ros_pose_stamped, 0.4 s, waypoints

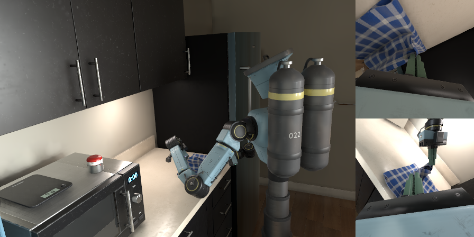R 260 245 1004, 27 94 -22, 63 0 78, 3. L 375 390 1013, 57 -48 -66, 82 27 51, 2. Camera -1141 861 1678, 93 -27 -26, -30 -95 -7
right_pose: {position: {x: 0.2604, y: 0.2453, z: 1.0039}, orientation: {x: -0.347, y: -0.699, z: -0.614, w: 0.115}}
right_gripper: {position: 0.0026}
left_pose: {position: {x: 0.3745, y: 0.3897, z: 1.0127}, orientation: {x: 0.606, y: 0.682, z: 0.010, w: 0.410}}
left_gripper: {position: 0.0023}

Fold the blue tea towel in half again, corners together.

right_pose: {position: {x: 0.2280, y: 0.2796, z: 0.9612}, orientation: {x: -0.325, y: -0.732, z: -0.590, w: 0.106}}
right_gripper: {position: 0.0002}
left_pose: {position: {x: 0.3423, y: 0.4229, z: 0.9776}, orientation: {x: 0.601, y: 0.689, z: -0.002, w: 0.404}}
left_gripper: {position: 0.0000}
